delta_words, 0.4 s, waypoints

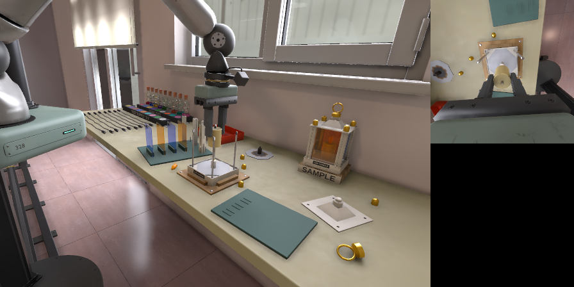R 7 175 603, 0 100 0, -73 0 -68, 36. Base. Camera 1052, 2 33 94, 100 -5 0

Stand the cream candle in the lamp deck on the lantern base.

R down 26 tipaway 0 close 3 B500500500
